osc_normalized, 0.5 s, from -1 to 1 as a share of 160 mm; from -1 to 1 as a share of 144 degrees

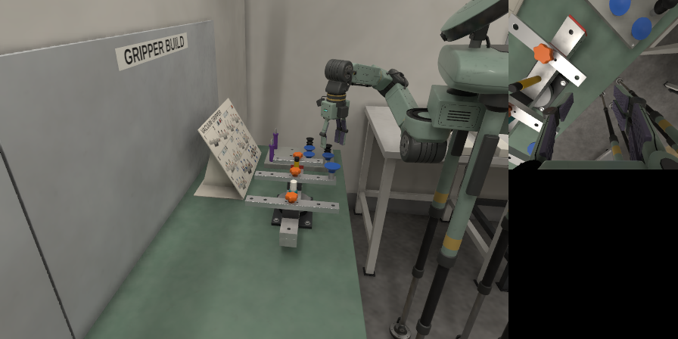R 513 -21 200, 0 1 -100, -62 -78 0, 66. Base. Camera 389 1102 644, 31 -84 -45, -94 -35 -1

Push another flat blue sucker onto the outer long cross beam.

[0.126, -0.758, -0.275, 0.000, -0.001, -0.018, -0.10, 0.000, 0.000, 0.000]
